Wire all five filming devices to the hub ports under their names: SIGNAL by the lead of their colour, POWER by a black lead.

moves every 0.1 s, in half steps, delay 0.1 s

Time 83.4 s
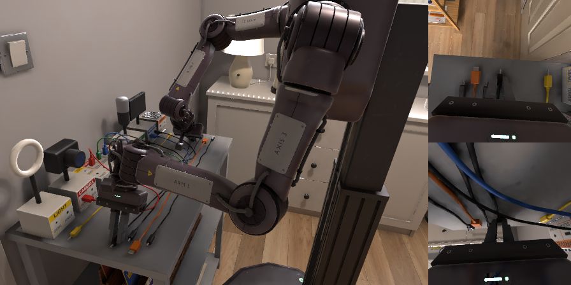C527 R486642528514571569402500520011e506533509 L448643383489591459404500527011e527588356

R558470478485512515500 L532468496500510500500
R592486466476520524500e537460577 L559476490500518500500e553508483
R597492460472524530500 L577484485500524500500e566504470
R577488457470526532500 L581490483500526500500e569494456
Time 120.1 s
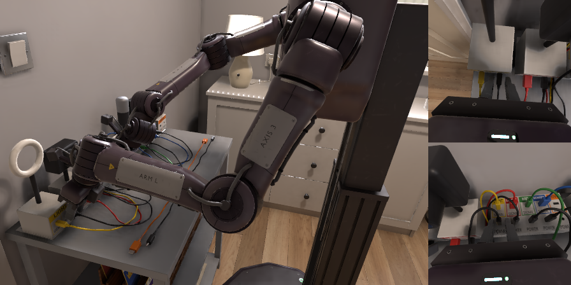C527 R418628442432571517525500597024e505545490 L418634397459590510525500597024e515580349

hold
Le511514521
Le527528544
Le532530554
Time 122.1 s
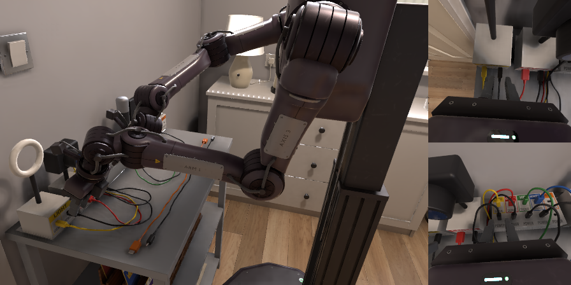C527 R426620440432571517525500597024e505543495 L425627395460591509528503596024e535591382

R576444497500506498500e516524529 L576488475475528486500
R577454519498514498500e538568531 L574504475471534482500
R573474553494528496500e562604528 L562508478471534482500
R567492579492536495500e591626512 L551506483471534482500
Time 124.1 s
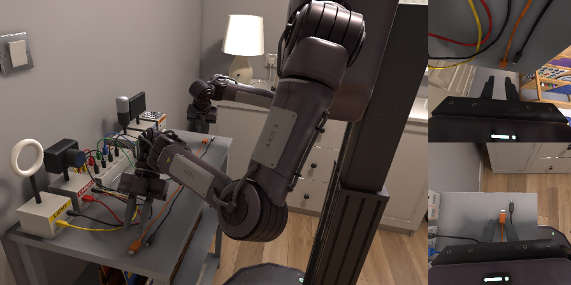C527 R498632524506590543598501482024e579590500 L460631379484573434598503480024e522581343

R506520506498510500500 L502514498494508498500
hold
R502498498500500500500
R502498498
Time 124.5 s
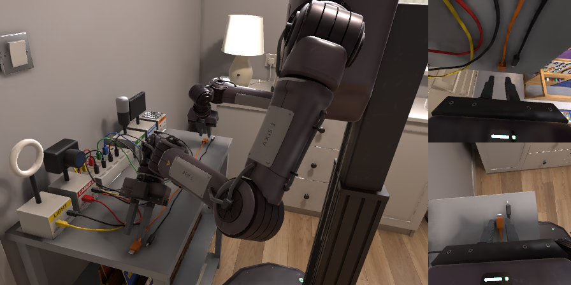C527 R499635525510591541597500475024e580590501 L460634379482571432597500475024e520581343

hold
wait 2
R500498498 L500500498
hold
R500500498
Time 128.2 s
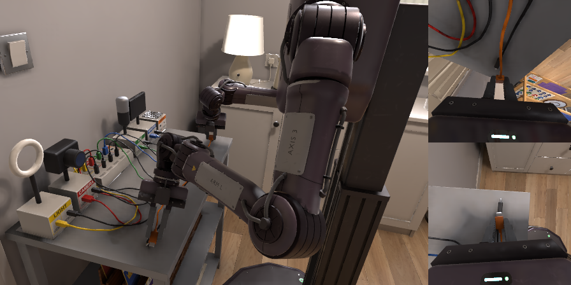C527 R507636521501591542600500497018e593587505 L473634381482588455597524508017e537581334

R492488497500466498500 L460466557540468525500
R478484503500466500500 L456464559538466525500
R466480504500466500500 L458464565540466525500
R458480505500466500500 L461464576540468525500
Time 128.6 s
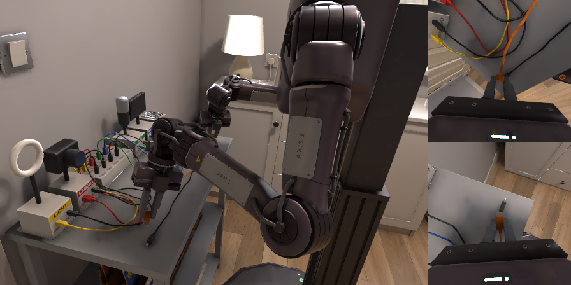C527 R505633520491591542598500521017e593586507 L465627392475594475587533537017e539584340

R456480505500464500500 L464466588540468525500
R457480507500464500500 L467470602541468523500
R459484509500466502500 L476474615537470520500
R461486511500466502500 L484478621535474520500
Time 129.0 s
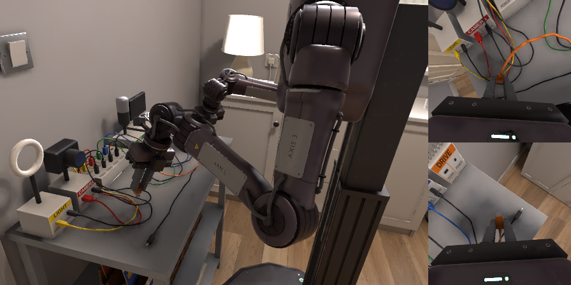C527 R494629522479591537587500550017e587586510 L455620415460592498564529571018e533588351

R463488514500466500500 L486482623533476520500
R465490514500466500500 L490482624531476518500
R467492514500466500500e479476551 L490482624531476516500e437490572
R471494516500464500500 L490484624531476516500e450492585
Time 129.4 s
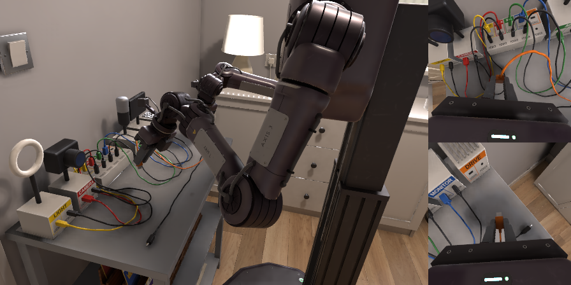C527 R487627525471590531573500568017e583584515 L452616439447584509547520586017e521586357

R473496520500464500500 L488484621531476518500e460488592
R475498520500466502500 L480486615529478518500e478488595
R475500520498466502500 L458508585519486511500
R473502520500466500500 L440534552512492507500
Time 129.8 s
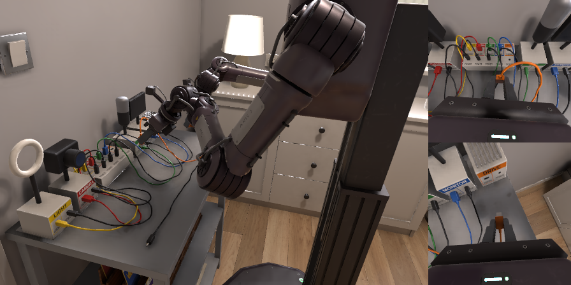C527 R480627529464590522552500586017e581577527 L448613467434574516528505596017e511583377

R467506520500468500500 L442554526
R461510519500470500500 L453562515
R457516517500480500500 L455542513
R457522513500492502500 L451516517
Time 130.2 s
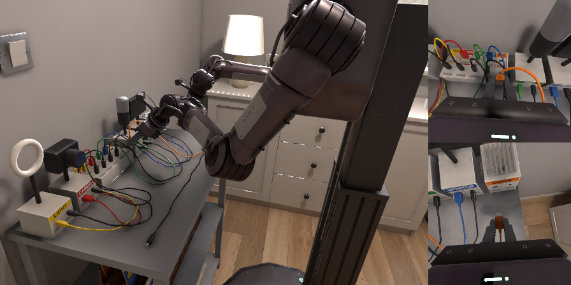C527 R472629534460591512529500596017e577573532 L435623476431570517524501597017e515583390

R459520511 L445504516
R463512510 L445502512
R472504504502500500500 L451498509
R480500501 L459496507
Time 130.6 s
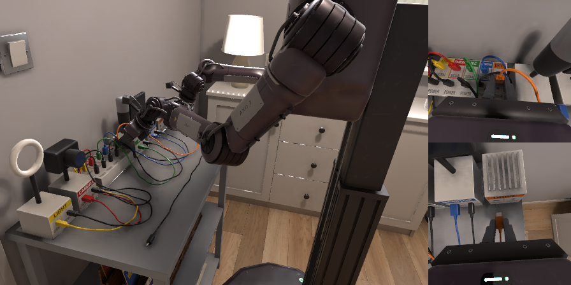C527 R462633538459590510525501597017e569574531 L423626480431571517525501597017e512579398

R490498501 L478496503
hold
hold
hold
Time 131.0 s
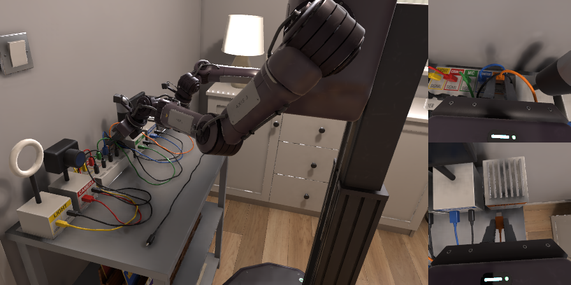C527 R459634538459590511525500597017e566574531 L417625482432571517525501597017e509576402

hold
hold
L500498496
L500498494
hold
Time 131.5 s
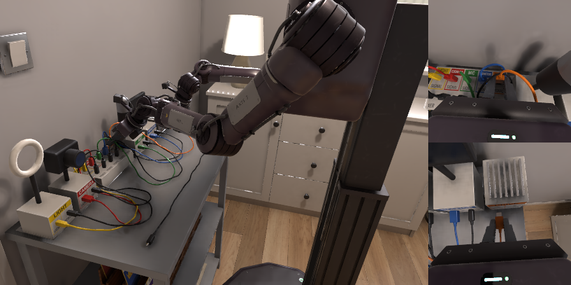C527 R459634538459590511525500597017e566574531 L417625481431571517525501597017e509576401

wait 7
L502496498
hold
hold
hold
hold
hold
hold
R494498498 L502500498
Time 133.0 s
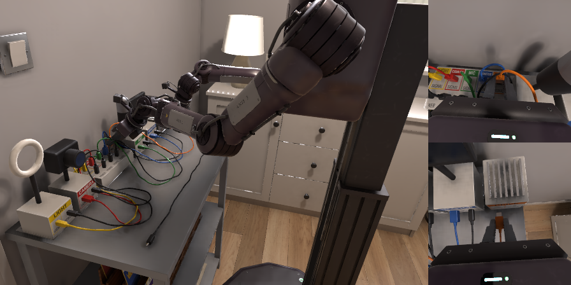C527 R459634538459590511525500597017e566574531 L417625481431571517525501597017e509576401

R486498497 L502504498
R486496499 L502508498
R488496501 L502510498
R488498501 L502514496
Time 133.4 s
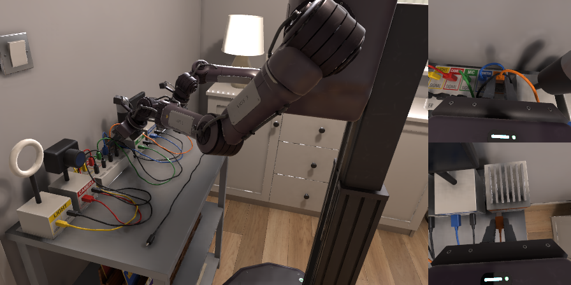C527 R457634538459590511525500597017e564574530 L417627481432571517525501597017e510576402

R486498503 L500520496e492494501
R482496505 L500528496e488492501
R476496506 L500536498e492492505
R474496506 L500538498
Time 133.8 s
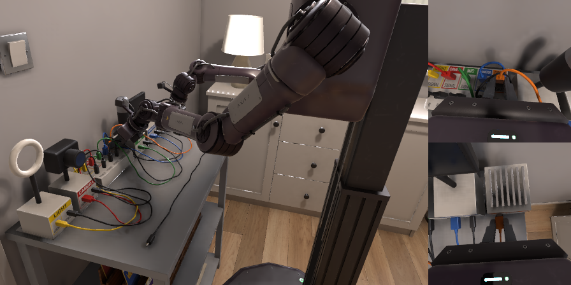C527 R455634539460591510525500597017e560574530 L417628481430569518525500597017e508575401

R472496506 L500540498
hold
R476496506 L500530498
R490496501 L500516498
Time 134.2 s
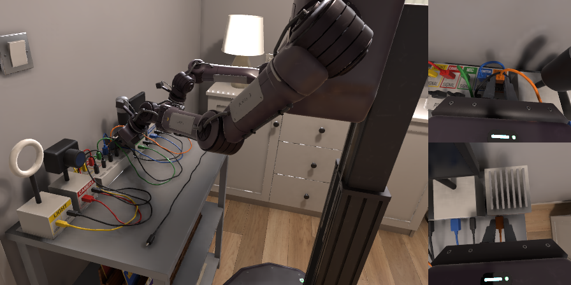C527 R454634539461591510525500597017e558573529 L417629481429568518524500597017e508574402

R506496498 L500500498
R508496497 L500496498
hold
hold
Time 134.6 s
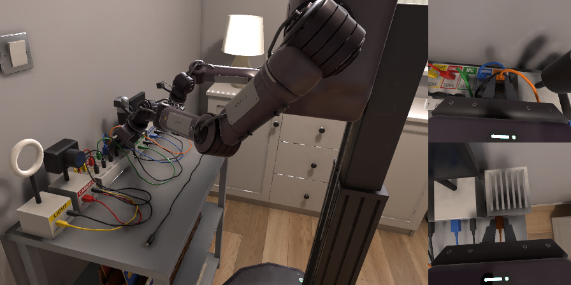C527 R454634539459590510525500597017e561574530 L417629481432571517525500597017e508575400

R506496496500500500510 L498496496500500502510
R506496496500500500506 L498496496500500502506
hold
hold
L500496498
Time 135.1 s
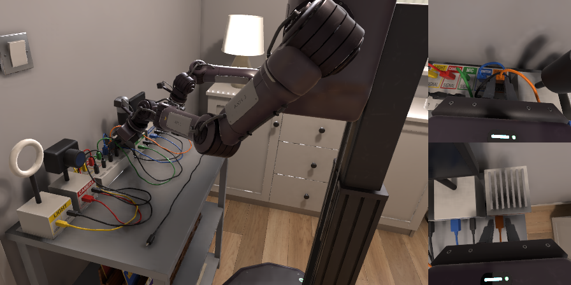C527 R455634539459590510525500597027e562574530 L417629481432571517525501597017e508575400

hold
hold
Le481490491
L502498498e465484480
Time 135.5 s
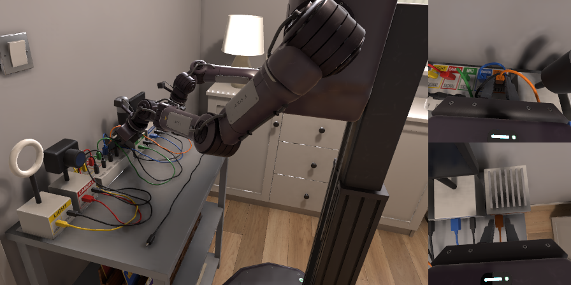C527 R455634539459590510525500597023e562574530 L417629481431571517525501597023e508575400

L500498496e459478479
Le461474483
Le463472488
L502498498e464470492
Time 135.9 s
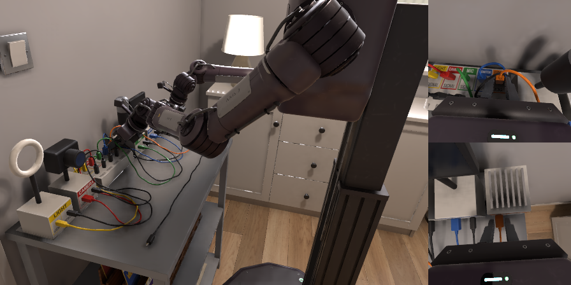C527 R455634539459590510525500597023e562574530 L417629481431570517525501597023e498570394

L502498498502500498500e466466498
Le468462502
Le469460508
Le473460512
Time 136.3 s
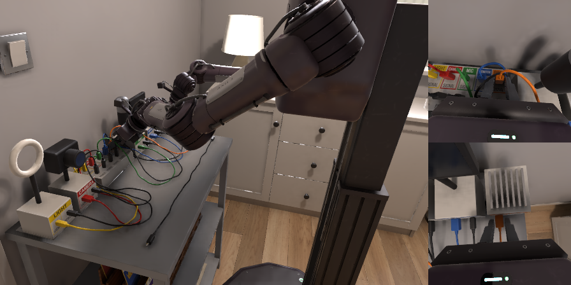C527 R455634539459590510525500597023e562574530 L417629481431571517525500597023e492564393

L502498498e477458517
Le478456523
Le482456527
L502498498e488458529
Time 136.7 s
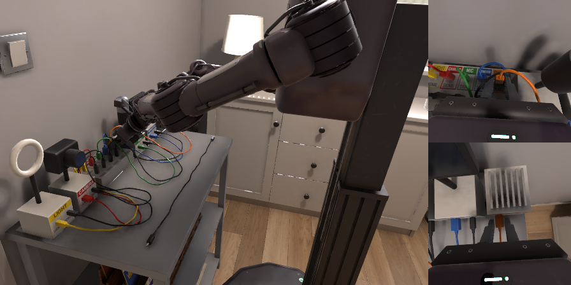C527 R455634539459590510525500597023e562574530 L417629481431570517525500597023e486555395

R504494498 L508492497e489460521
R510484495 L525474490e484472497
R518472493 L543458485
R527462492 L557446482
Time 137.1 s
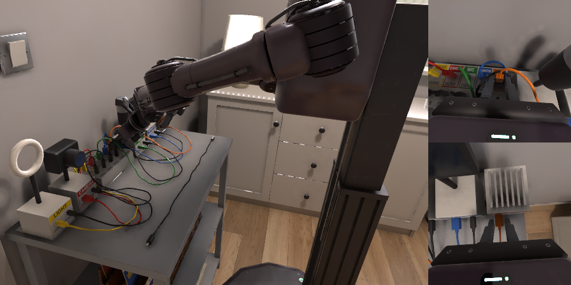C527 R456632539459590510525500597023e562574530 L419627481431571517525500597023e482546396

R535462490500508500500 L568440476498500498500
R543472491500520500500 L576440469496502498500e493504459
R547486493500530500500 L575450451494506498500e495510450
R545498493500536500500 L561470420486510493500e498514438
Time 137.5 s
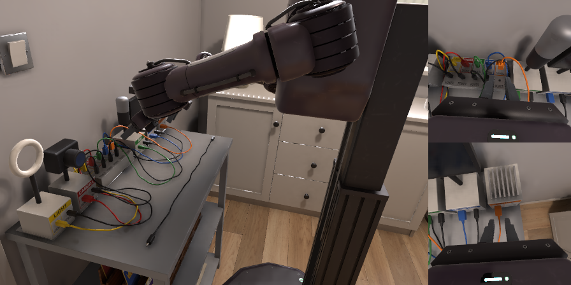C527 R463625537459590513532500595023e568575530 L434614476432572517526501597023e479546386

R543504493500536498500 L549490395479514489500e499512428
R541504493500536498500 L542500383477518486500e501504422
R541504493500538500500 L540508380475520484500e497486422
R542504495500538500500 L540512378471524482500e499472428
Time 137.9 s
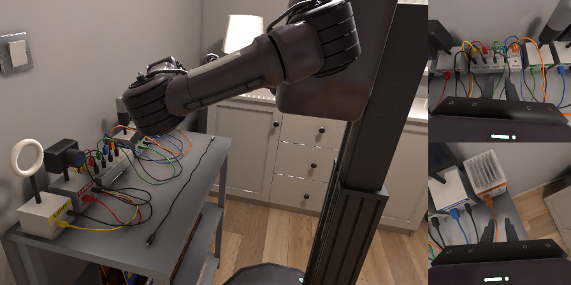C527 R472626536465591524557500582023e573578526 L446611455439578515537511592023e479548369

R540504495500536500500 L540514382465526480500e490450435
R541506493500536500500 L539518390461530477500e487432459
R541504493500536500500e505520460 L535520400460532475500e485426477
R540504495500536498500e503520458 L530522414458532475500e486432497
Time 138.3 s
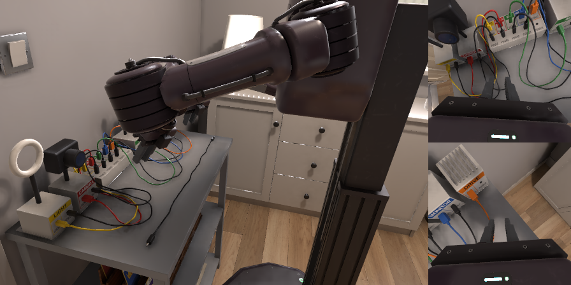C527 R481627535473591533578501562023e577584518 L454614430454589505557526578023e477537355

R538504495502538498500e505520454 L527522424458534475500e485436517
R539504493500538500500e509518456 L527522432458534475500e486440533
R540502495500536500500e509514460 L524522435458532475500e487444547
R540502495500536500500 L522522441460534475500e488448561
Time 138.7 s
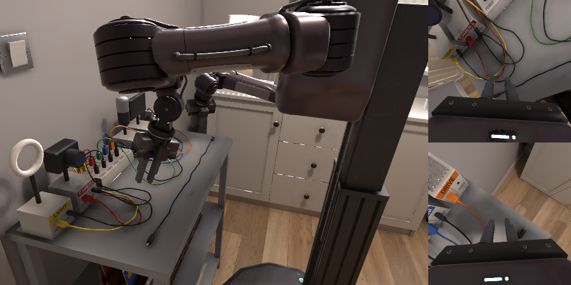C527 R490628534484591539593500538023e580588508 L460619412470594485580534550023e474523357

R541504493500536500500 L520520445460534475500e493452574
R539504493502536500500e508506476 L518518445459532477500e497470576
R539504493502538498500e509496487 L516516445459532477500e500498566
R537506492500538500500e509496489 L516518447459532477500e502512564
